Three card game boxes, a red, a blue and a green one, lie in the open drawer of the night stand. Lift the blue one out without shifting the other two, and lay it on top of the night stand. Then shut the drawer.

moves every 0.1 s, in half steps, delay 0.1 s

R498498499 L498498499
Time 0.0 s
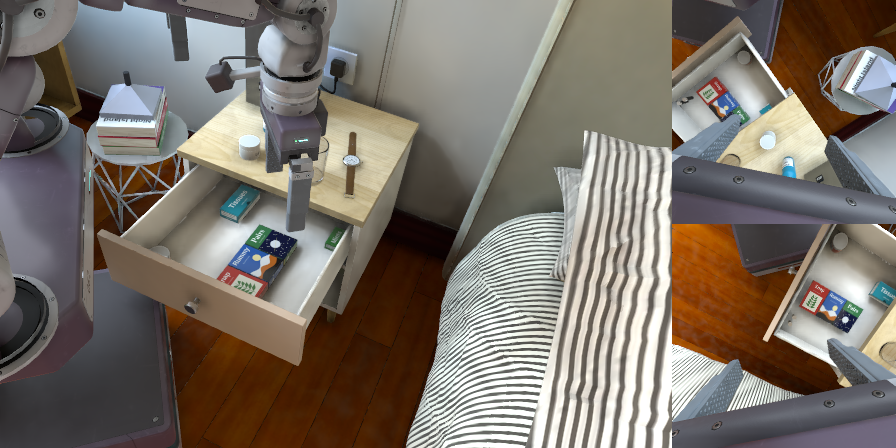C546 R495622374500600500468500595110e443542339 L440612457500600500468500595110e393534415

L504504495500498500500
L508514491500496500500
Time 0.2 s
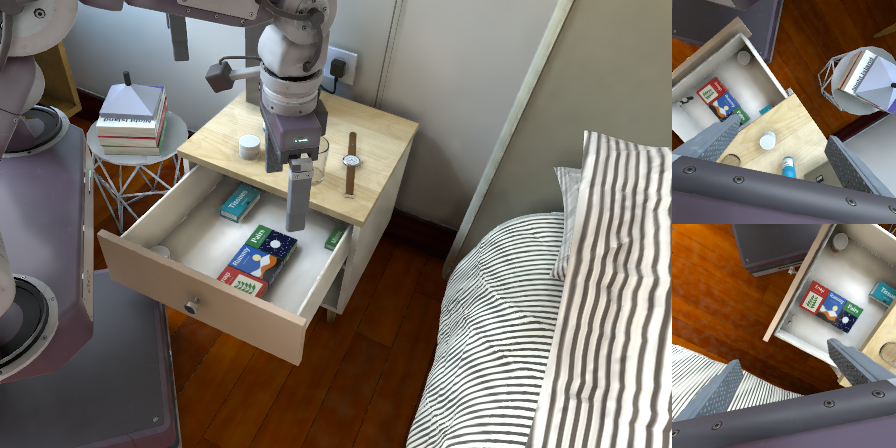C546 R495622374500600500468500595110e443541339 L440612457500600500467500594110e393534416

L516530480500490500500
R500500500 L528548469500482500500
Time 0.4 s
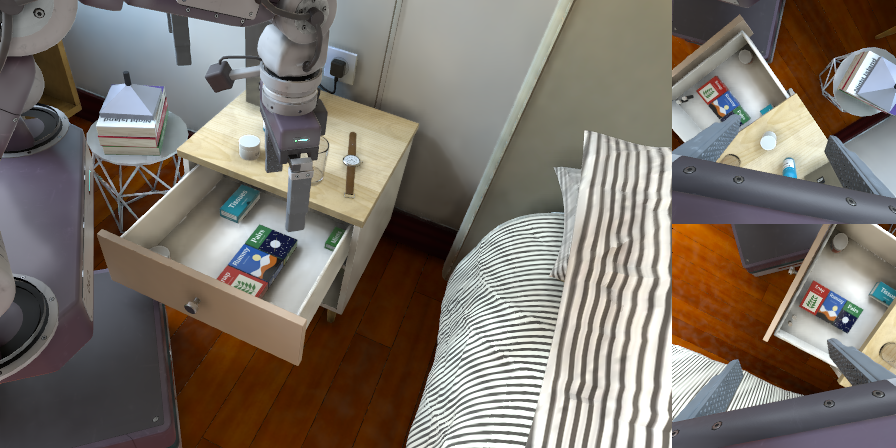C546 R495622374500600500468500595110e443541339 L442616455500600500464500593110e394535416

L539564459500478500500
L545574454501476498500
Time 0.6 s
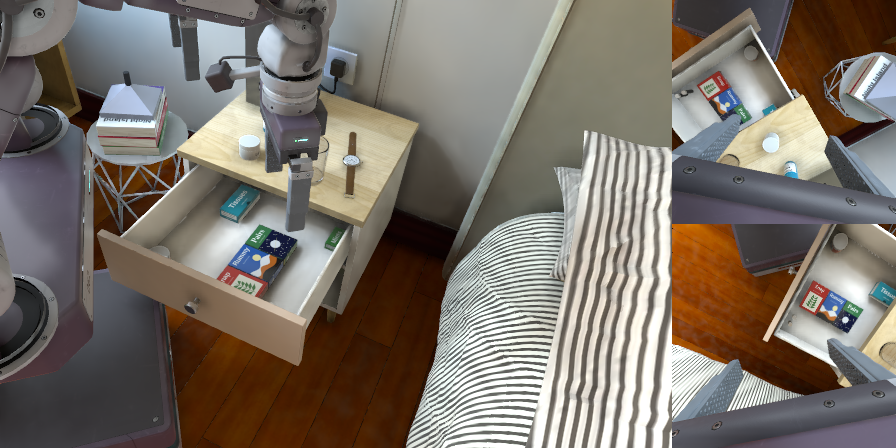C546 R495622374500600500468500595110e443542339 L445620452499600500458500591110e395535416

L545580451500474497500
L546580450500472497500
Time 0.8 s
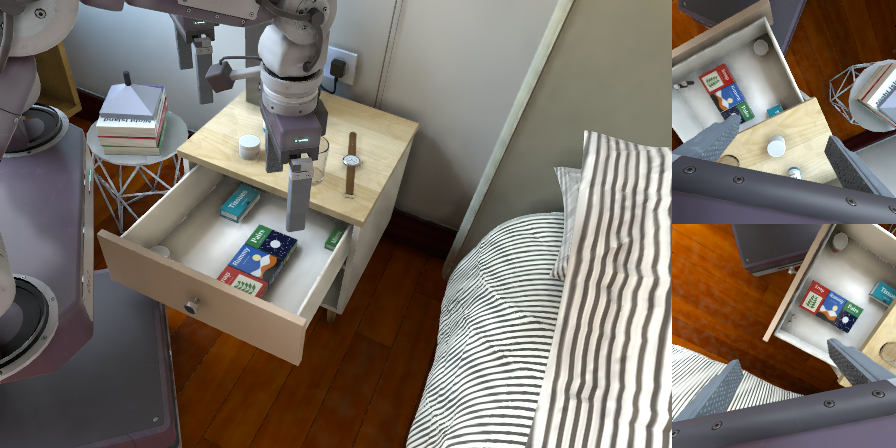C546 R495622374500600500468500595110e443542339 L451631446499600500448499585110e401536418

L546580450500472497500
L546582450500472497500
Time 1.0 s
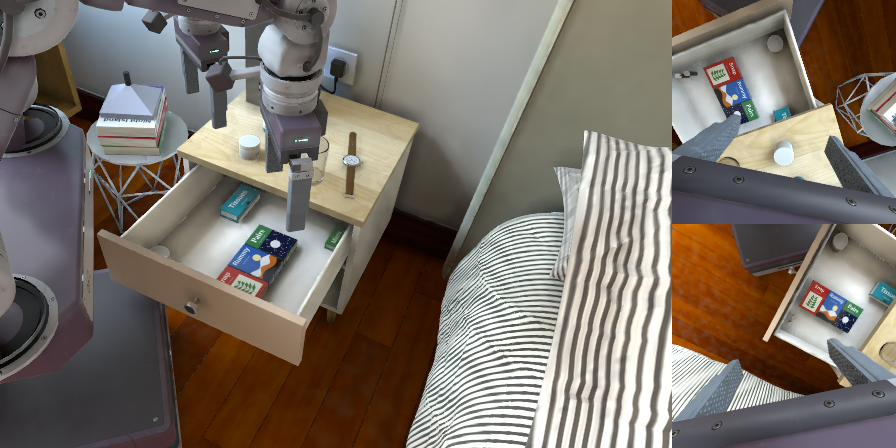C546 R495622374500600500468500595110e443542339 L456640440499600501439499580110e407538419

L546582450498472499500
L548582451498472499500
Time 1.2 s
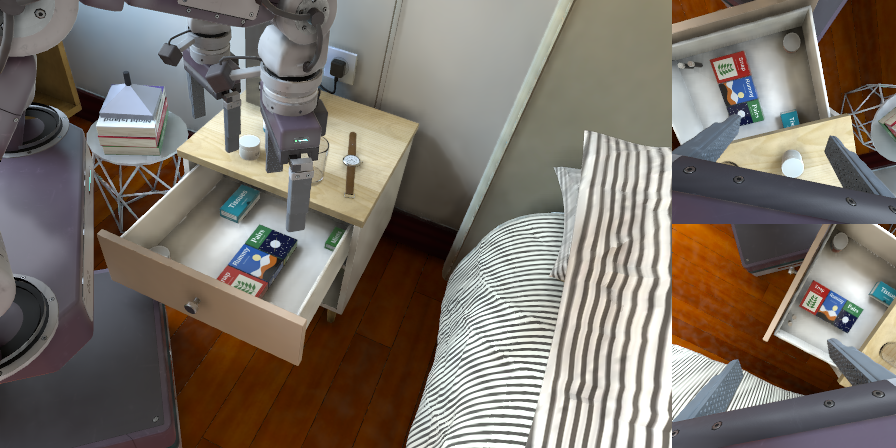C546 R495622374500600500468500595110e443542339 L459647436499600500433499575110e410539419

L546582453500474497500
L546582453500474497500
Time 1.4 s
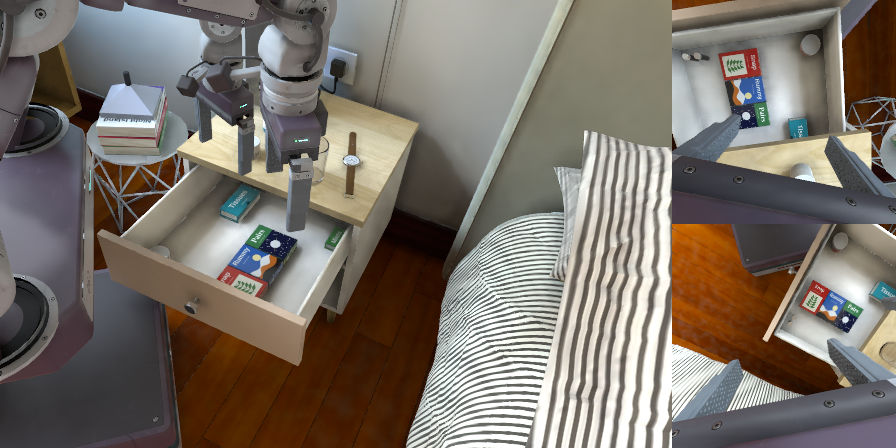C546 R495622374500600500468500595110e443542339 L464656431499600500426499567110e419542419

R498498499 L545584454500472497500
L544584456500472497500
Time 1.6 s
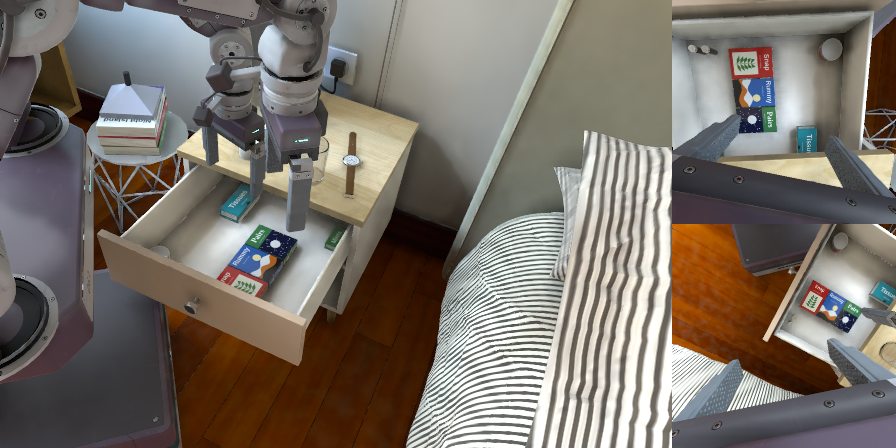C546 R495622374500600500468500595110e443542339 L469665426499600500420499560110e427547418

L542586455500472497500
L541588456500474497500
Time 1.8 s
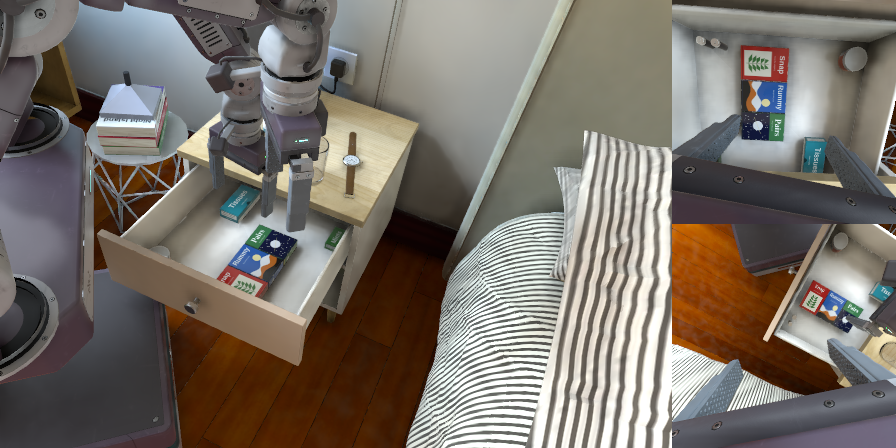C546 R495622374500600500468500595110e443541339 L475676420499600501413499549110e438557416

L535586464500478497500
L528580472498486496500
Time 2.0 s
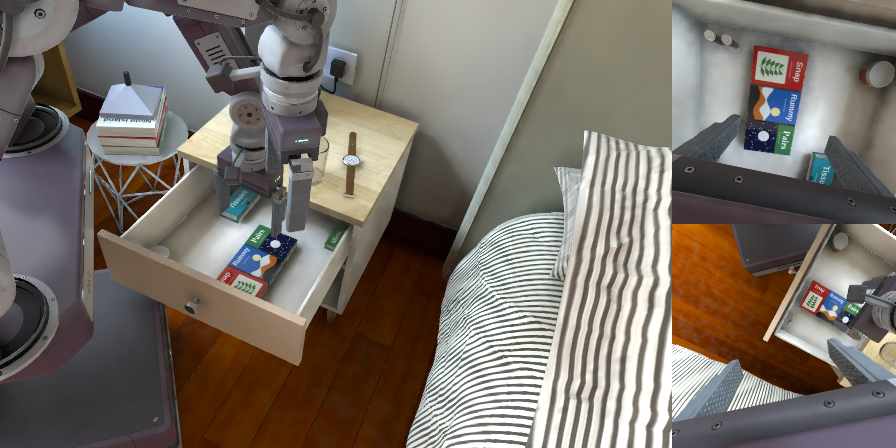C546 R495622374500600500468500595110e443541339 L478684417499600501410499543110e442561414

L520564482498492496500
L509544492
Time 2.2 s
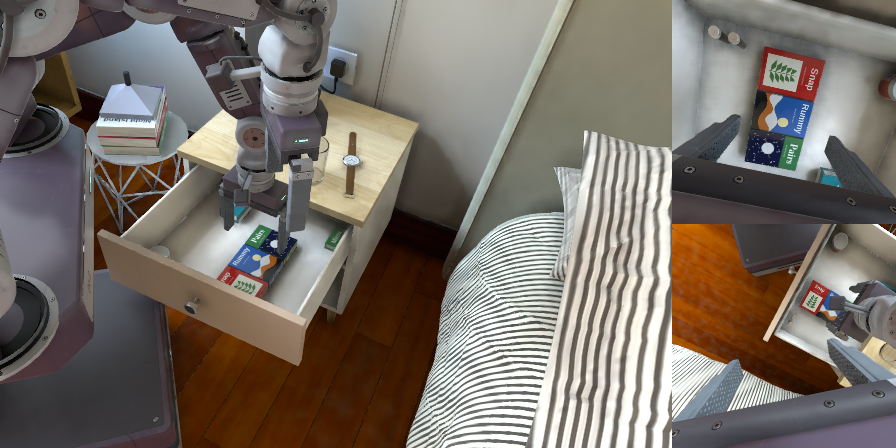C546 R495622374500600500468500595110e443541339 L481693414499600500408499538110e448570412

L501524498
L500508500
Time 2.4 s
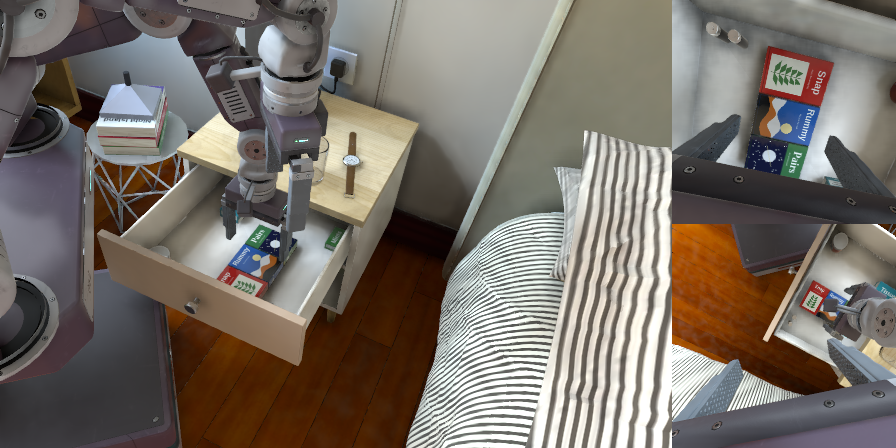C546 R495622374500600500468500595110e443541339 L481697414500600500407500538110e450573412

hold
hold
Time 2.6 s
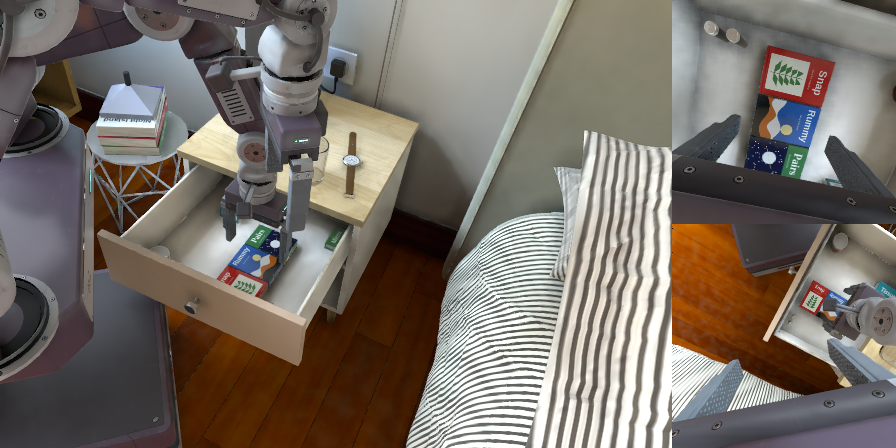C546 R495622374500600500468500595110e443541339 L481697414500600500408500538110e450573412

hold
hold
L500496500
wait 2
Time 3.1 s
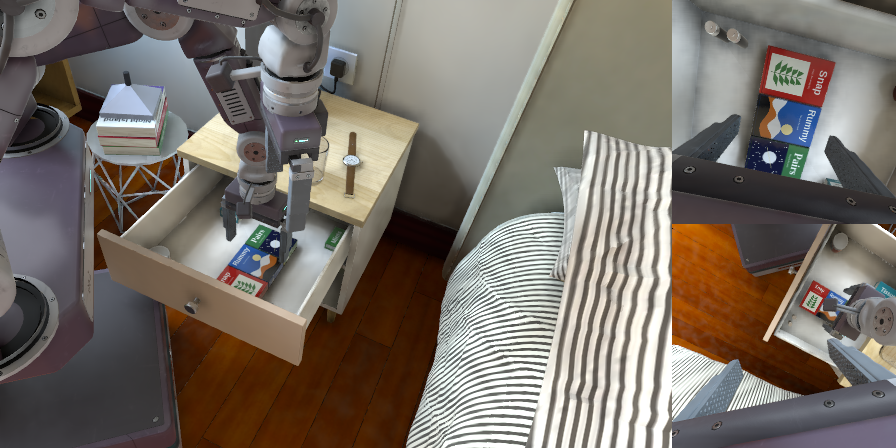C546 R495622374500600500468500595110e443541339 L481697414500600500408500538110e450573412

L500500500
L498508499
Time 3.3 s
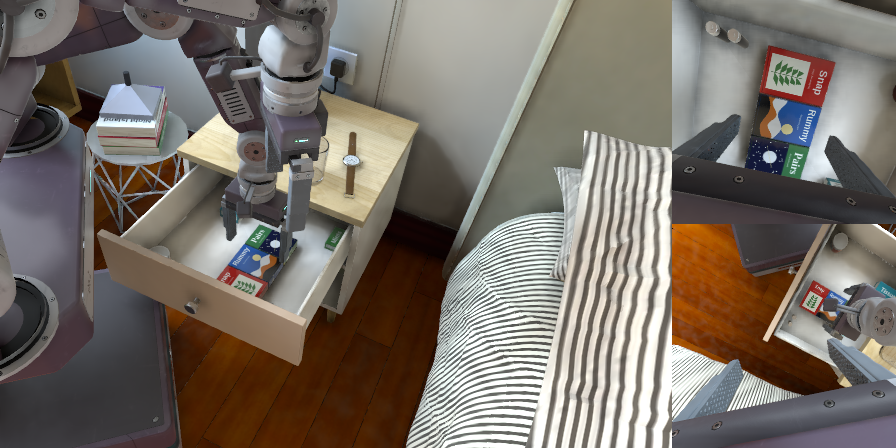C546 R495622374500600500468500595110e443541339 L481696414500600500408500538110e450573412

L498518499
L498534499
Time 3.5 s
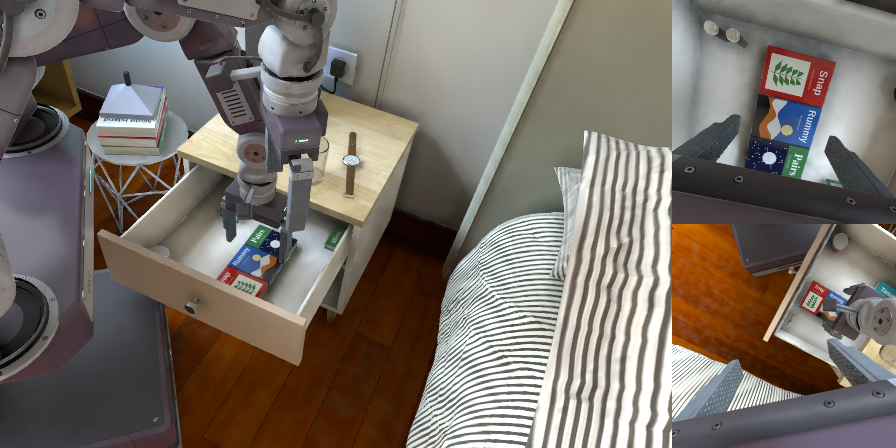C546 R495622374500600500468500595110e443541339 L481698414500600500407500538110e450573412

L498548499
L498548499
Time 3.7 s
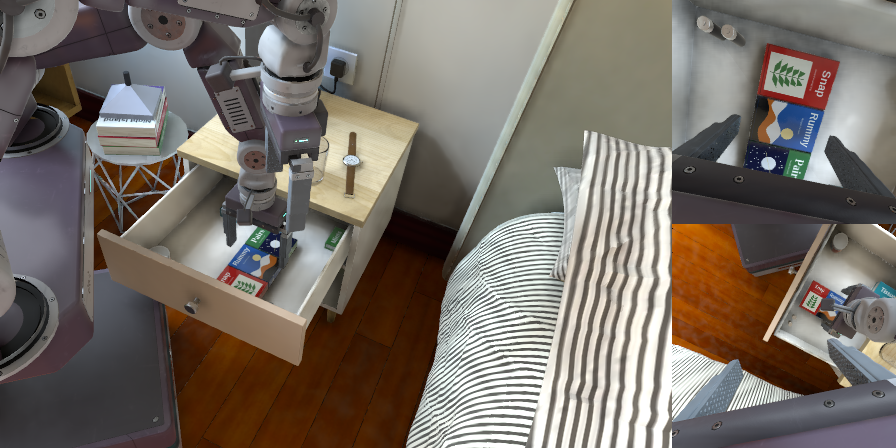C546 R495622374500600500468500595110e443541339 L481704413500600500407500538110e452578412

L500538500
L497528500
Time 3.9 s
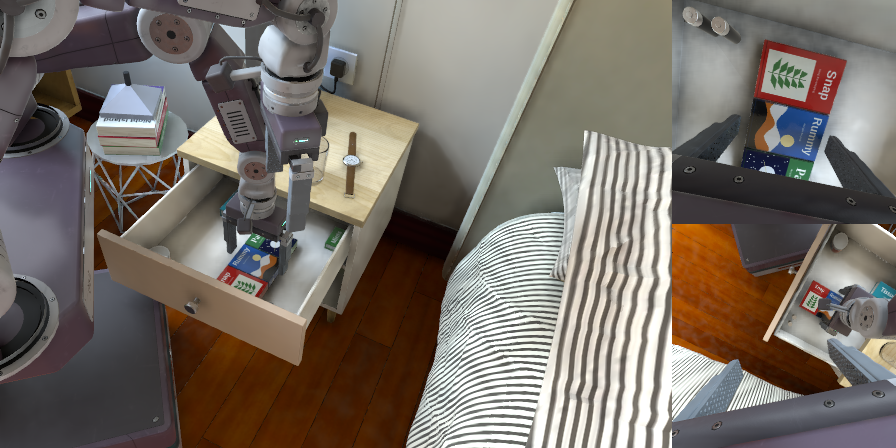C546 R495622374500600500468500595110e443541339 L481708413500600500408500538110e454582412

L500520500
L500510500
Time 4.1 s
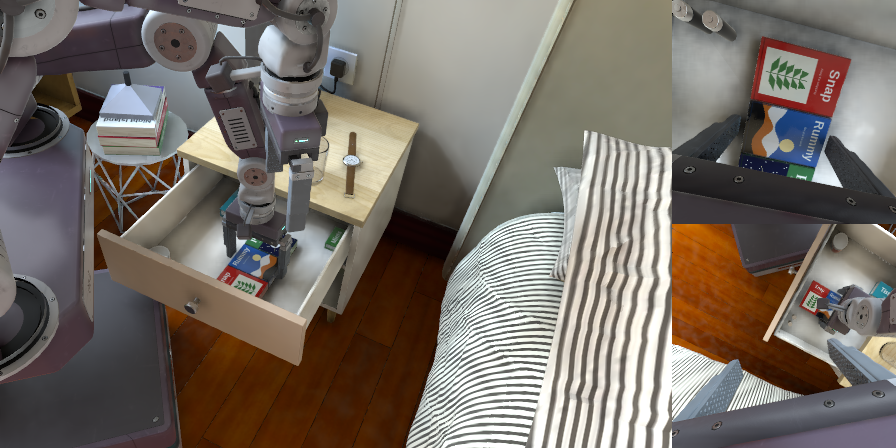C546 R495622374500600500468500595110e443541339 L481710413500600500408500538110e454583412

hold
hold
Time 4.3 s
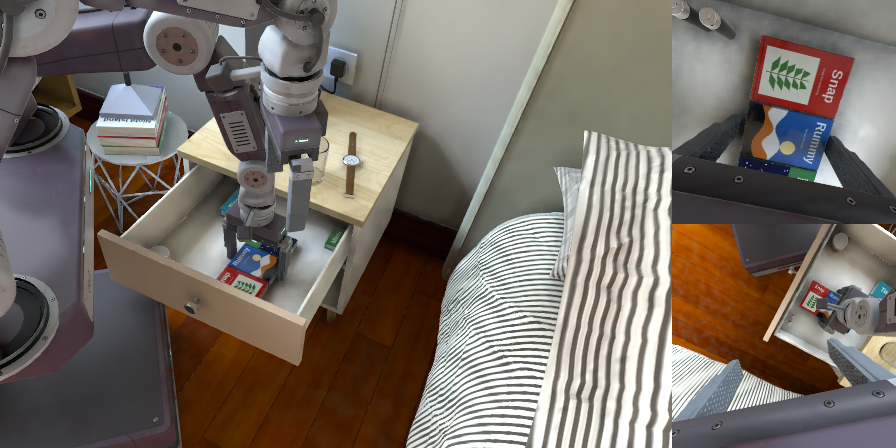C546 R495622374500600500468500595110e443541339 L481711413500600500408500538110e455585412

L500500500500500500483
hold
hold
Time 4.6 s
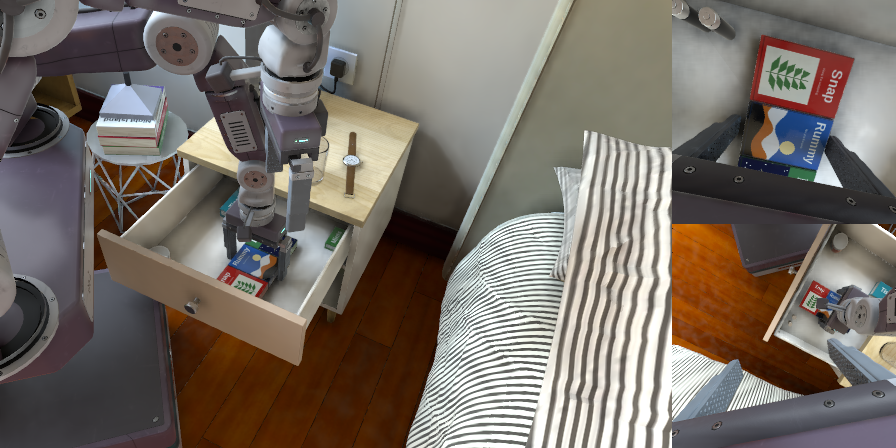C546 R495622374500600500468500595110e443541339 L481711413500600500408500538102e455585412

hold
hold
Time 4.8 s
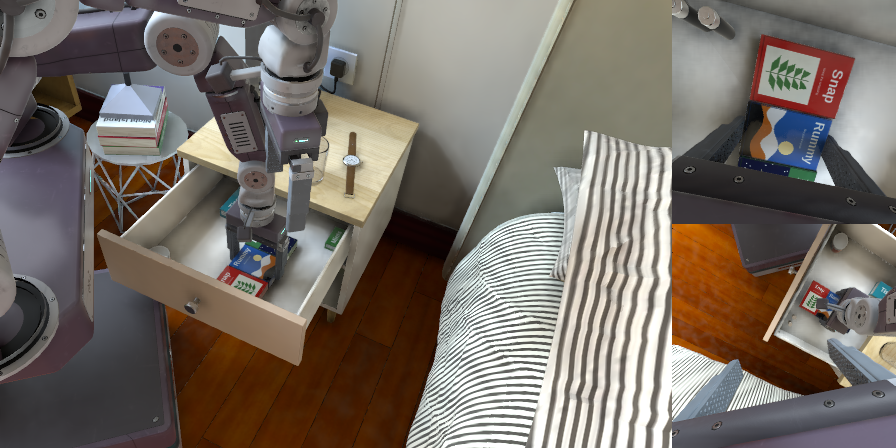C546 R495622374500600500468500595110e443541339 L481711413500600500408500538095e455585412

hold
L498484499
L498470499
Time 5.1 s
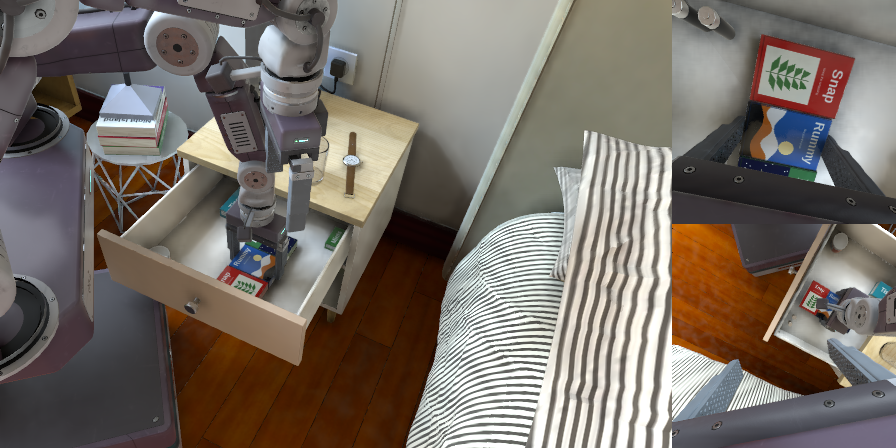C546 R495622374500600500468500595110e443541339 L481711413500600500408500538095e454584412

L498452499
L502434501
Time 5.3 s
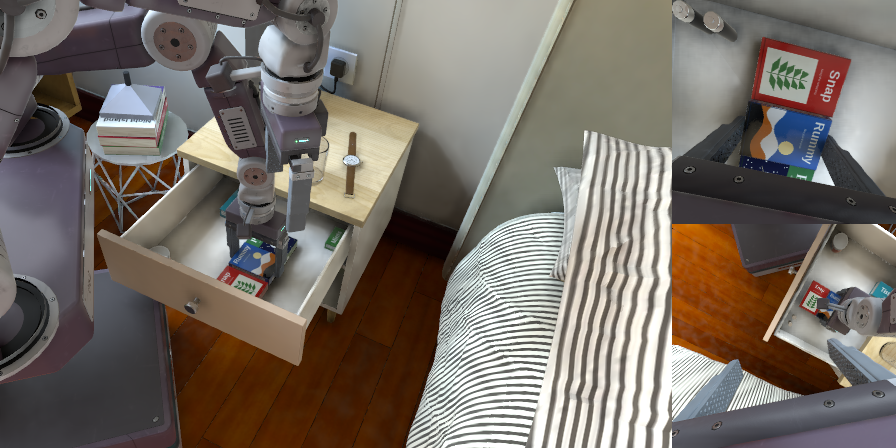C546 R495622374500600500468500595110e443541339 L481707413500600500408500538095e453580412

L502412507500496500500
L503396513500492500500
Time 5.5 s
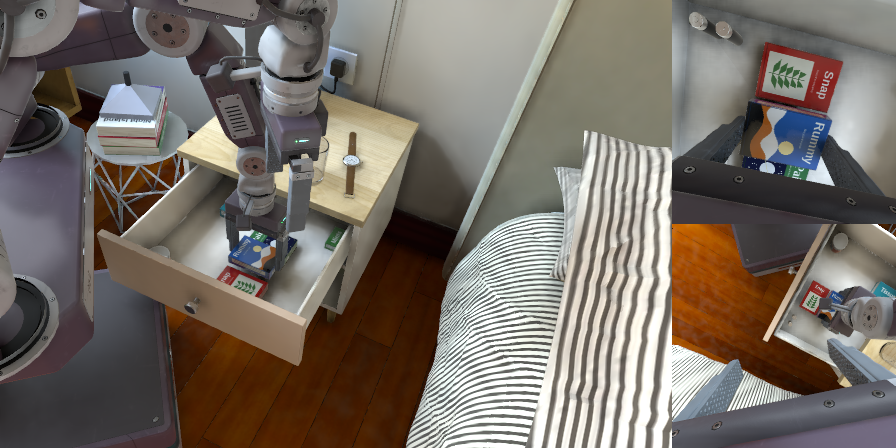C546 R495622374500600500468500595110e443541339 L481702413501600500408501538095e452577412

L503388515500486500500
L503386518500480503500
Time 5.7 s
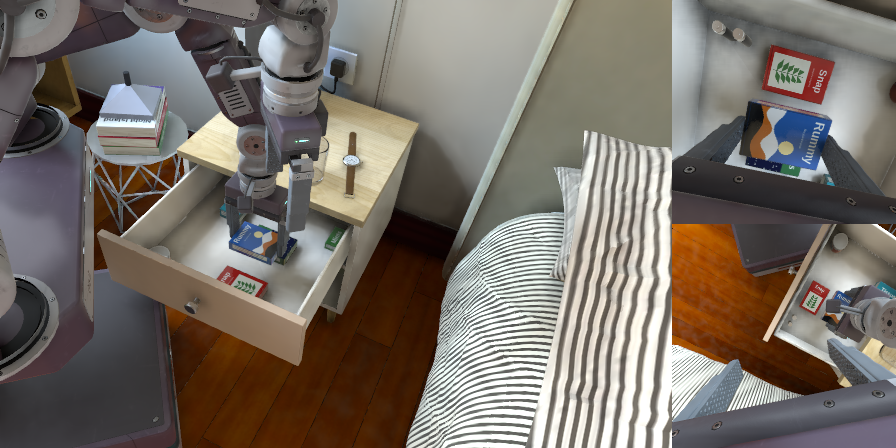C546 R495622374500600500468500595110e443542339 L481688415501600500406501534095e445564413

L503388518500478503500
L506388518500476500500
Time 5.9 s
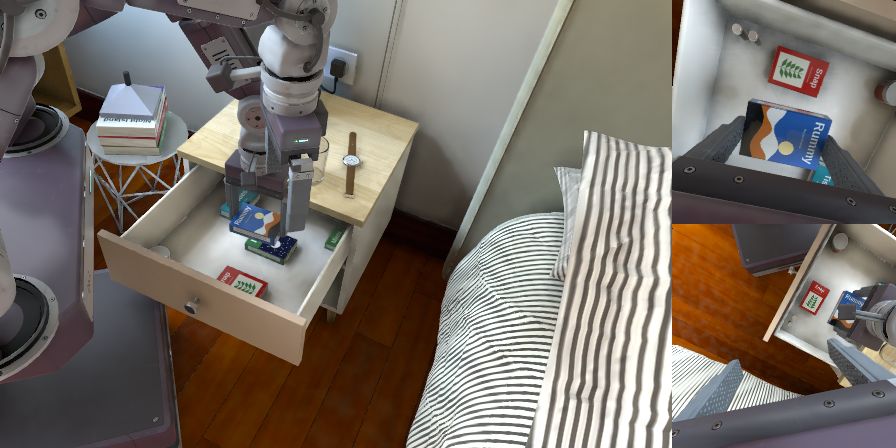C546 R495622374500600500468500595110e443542339 L482676417500600500404500527095e439557414

L506388521500476500500
L507388526502478501500
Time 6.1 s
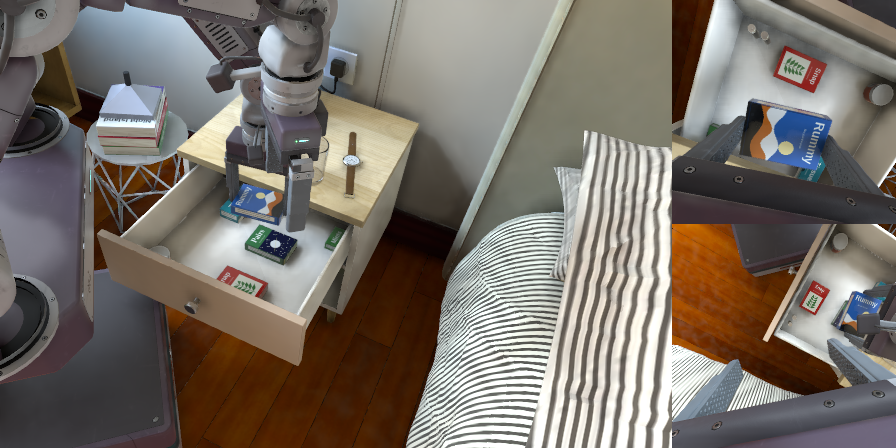C546 R495622374500600500468500595110e443542339 L482664419501600500402501518095e433552415

L510396539500478503500
L517406555499476502500
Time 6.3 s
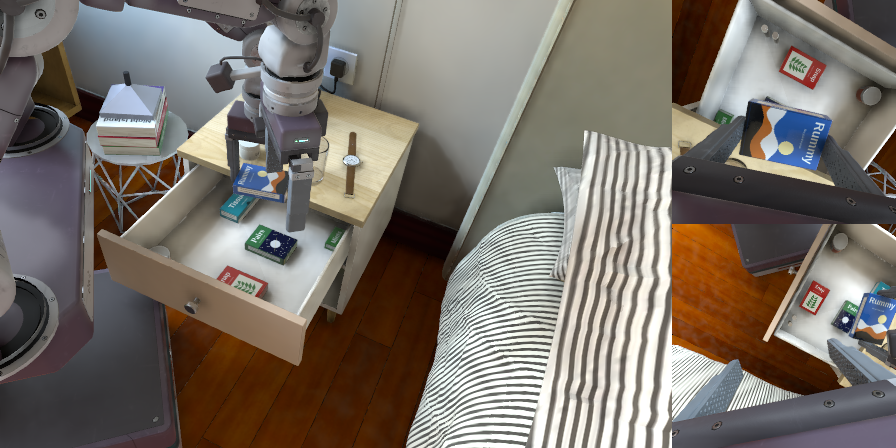C546 R495622374500600500468500595110e443542339 L483655421501600500401501512095e431550415

L523428576500476500500
L527450594502478501500
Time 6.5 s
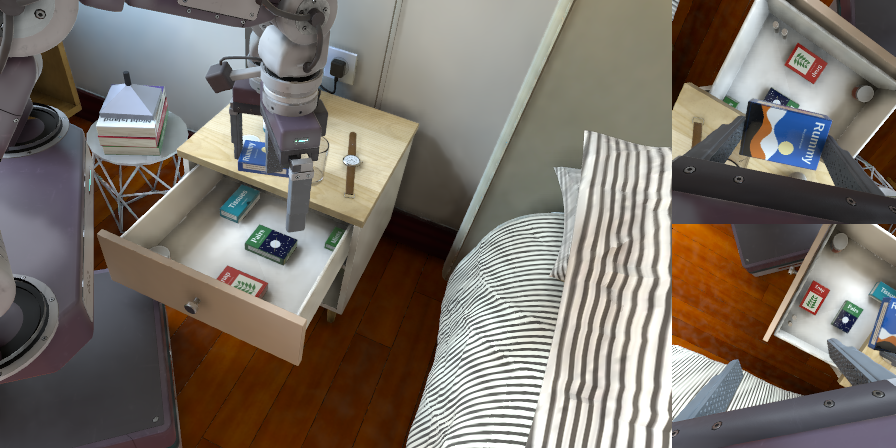C546 R495622374500600500468500595110e443542339 L485645427500600500400500504095e428548417

L530474605502478501500
L532490609500478500500
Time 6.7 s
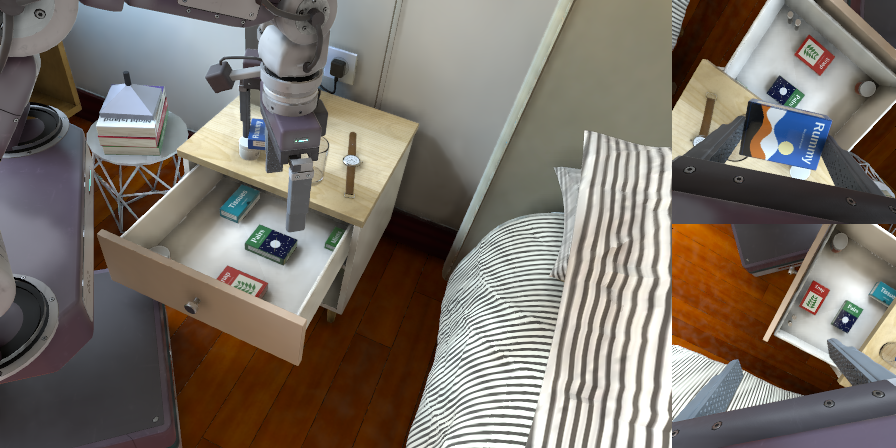C546 R495622374500600500468500595110e443541339 L489639439500600500400500494095e431552424

L532500609501476498500
L530506605503476500500
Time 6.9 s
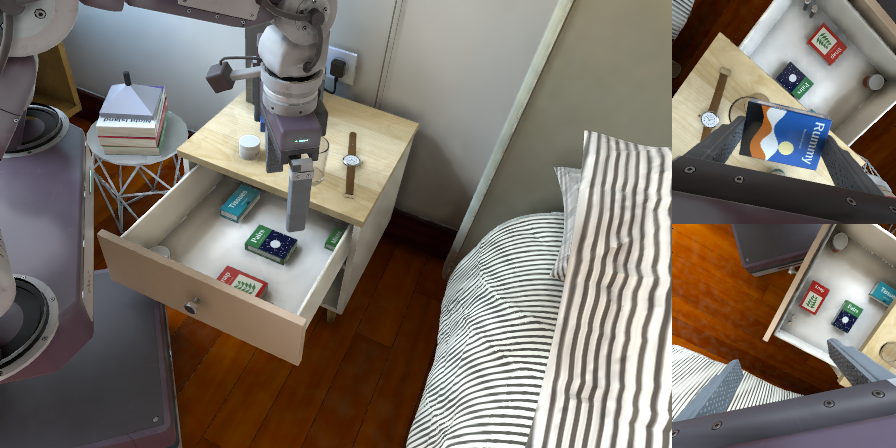C546 R495622374500600500468500595110e443541339 L492638450500600499401500485095e435558430

L528528592503478500500
L524554579501480498500
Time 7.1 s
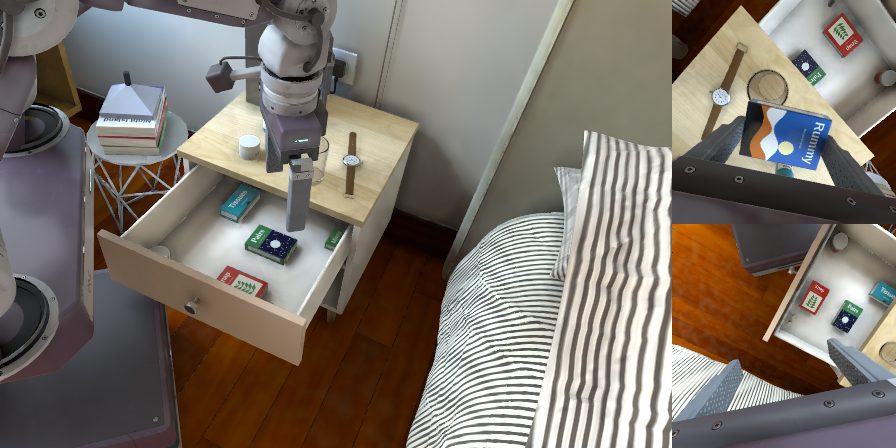C546 R495622374500600500468500595110e443541339 L495639461499600499403499477095e440566436

L517580558501480498500
L512598539501482498500
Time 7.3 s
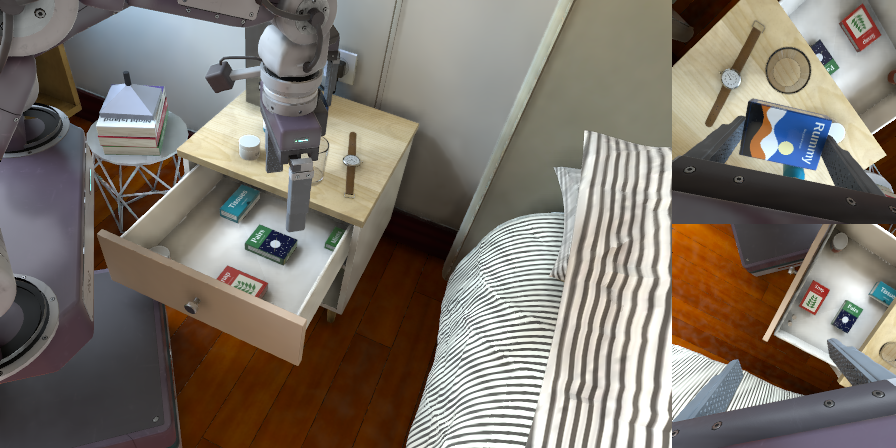C546 R495622374500600500468500595110e443541339 L497644467499600499404499472095e441570438

L508602522503486500500
L504594511
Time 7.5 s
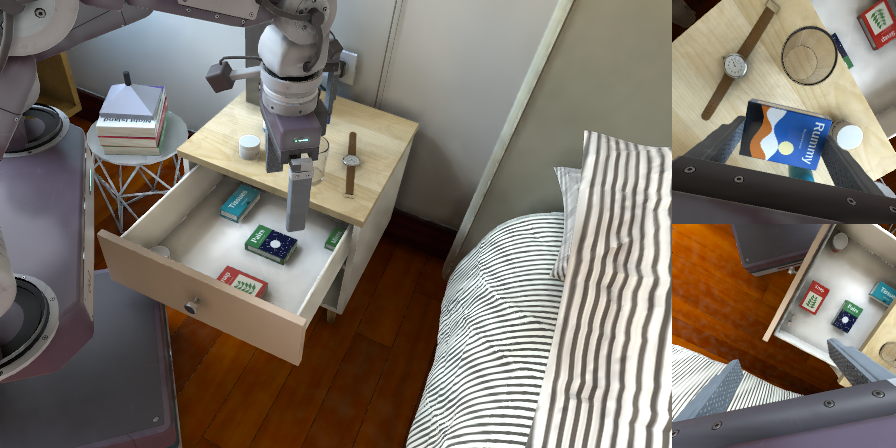C546 R495622374500600500468500595110e443541339 L499657472499600499407499464095e445580442

L502568504
L502542501
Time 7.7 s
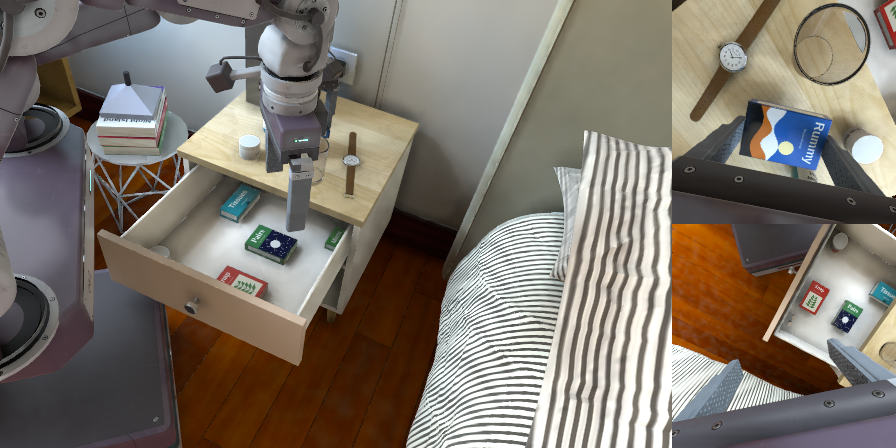C546 R495622374500600500468500595110e443541339 L499664473499600500407499462095e445582443

L500518500
hold
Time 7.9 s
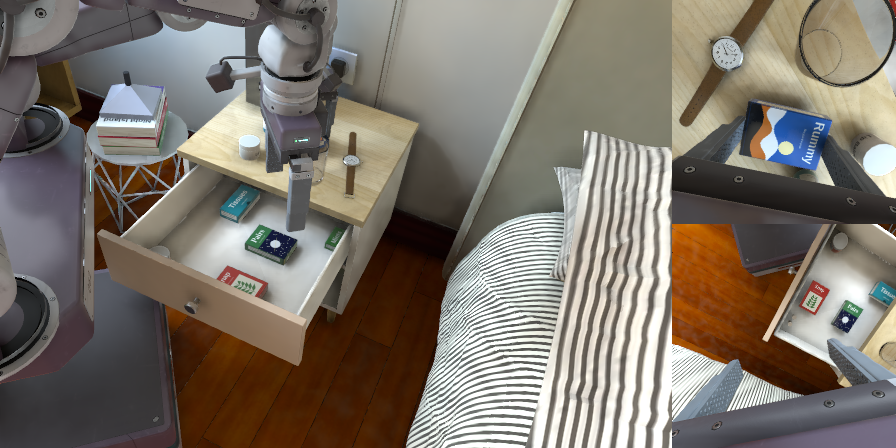C546 R495622374500600500468500595110e443541339 L499669473499600500407499462095e446585443

hold
hold
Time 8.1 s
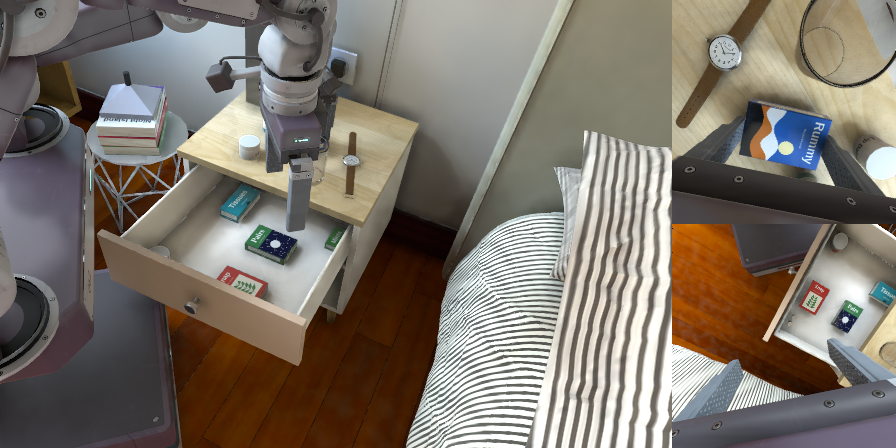C546 R495622374500600500468500595110e443541339 L499670473500600500407500462095e446585443

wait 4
L498506499
L498514499
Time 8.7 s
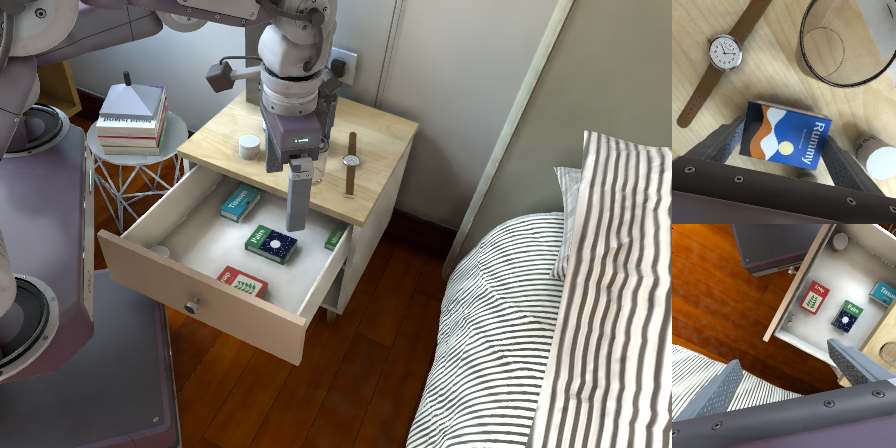C546 R495622374500600500468500595110e443541339 L499670473500600500407500462095e446585443

L498514499
L498508499
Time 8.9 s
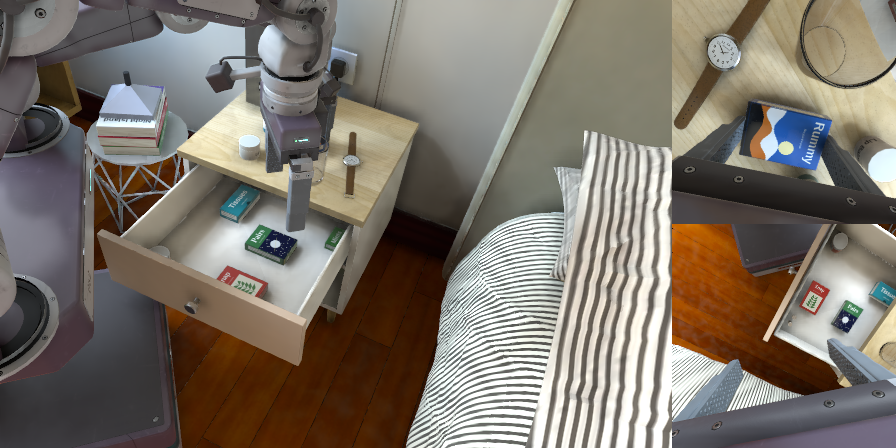C546 R495622374500600500468500595110e443541339 L499672473500600500407500462095e446586443

hold
L500500500501498498515
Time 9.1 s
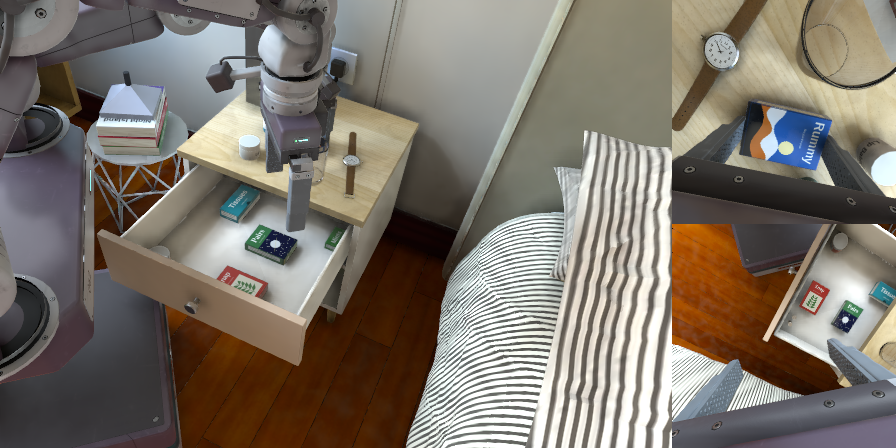C546 R495622374500600500468500595110e443541339 L499673473500600500407500462095e446586443

hold
L498498499500500500500
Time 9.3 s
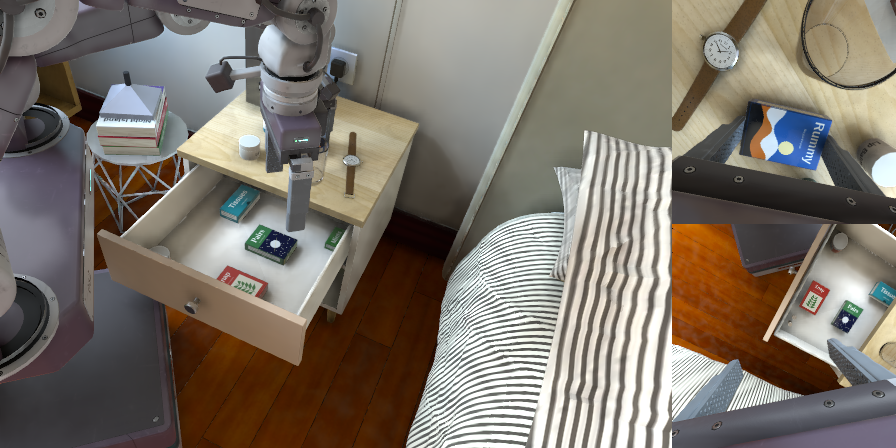C546 R495622374500600500468500595110e443541339 L499674473500600500408500462110e446586443

hold
hold
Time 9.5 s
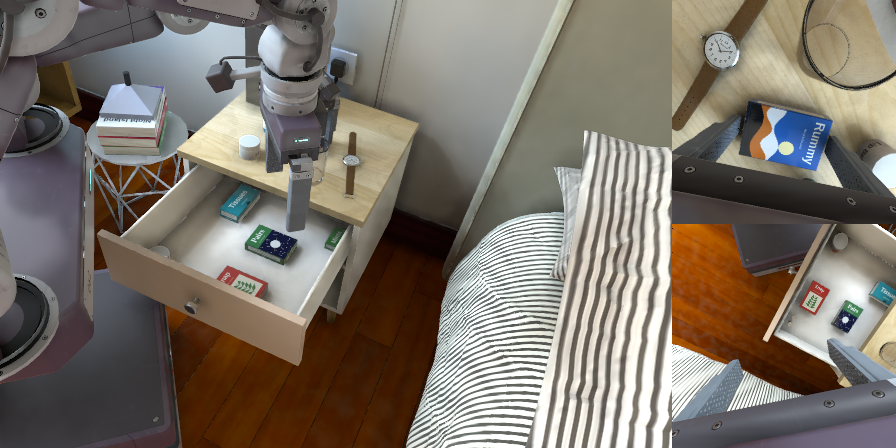C546 R495622374500600500468500595110e443541339 L499673473500600500408500462110e446586443

hold
L498486499
L498468499
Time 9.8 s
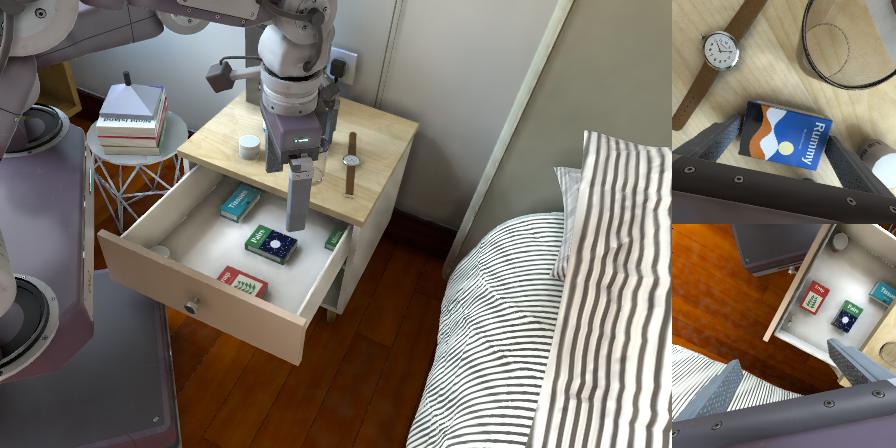C546 R495622374500600500468500595110e443541339 L499673473500600500408500462110e446585443

L500442497
L500420497500502500500
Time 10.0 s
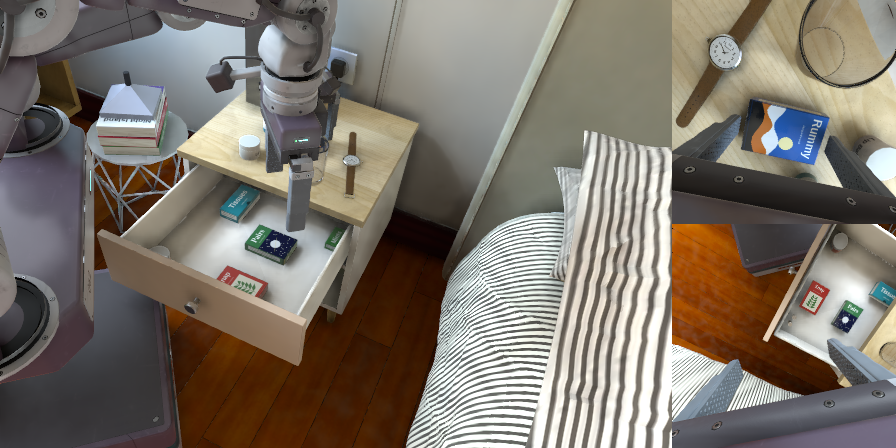C546 R495622374500600500468500595110e443541339 L499669473500600500408500462110e446584443

L496402492500506500500
L491394485500512500500
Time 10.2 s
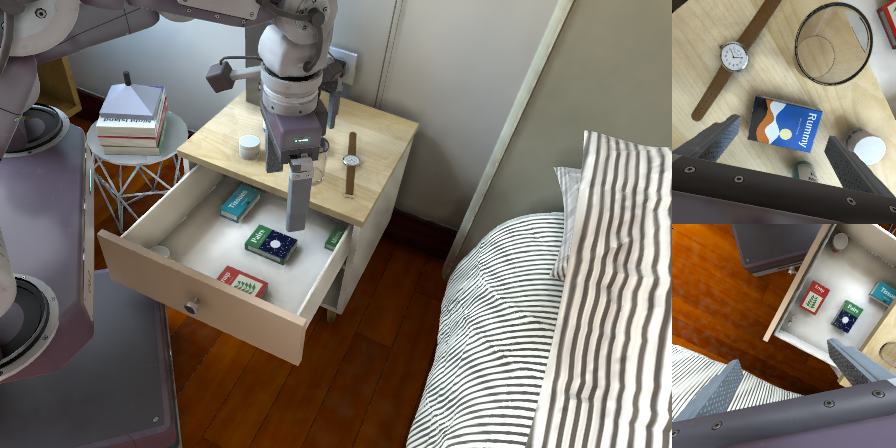C546 R495622374500600500468500595110e443541339 L499657473500600500407500464110e444578442

L487398474500514500500
L483412460499516502500
